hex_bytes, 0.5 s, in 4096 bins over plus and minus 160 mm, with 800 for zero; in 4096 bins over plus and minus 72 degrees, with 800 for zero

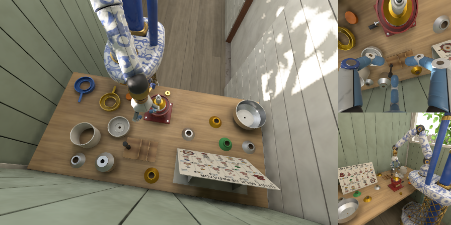R -79 701 294, 0 100 0, 51 0 -86, 49, tips 0 -32 134, 28 17 133, -28 16 133. Base. Camera 942, 6 92 39, 100 -6 0

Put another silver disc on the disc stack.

800800800800800800A8A800800800800800800800800800B8E66B7FE
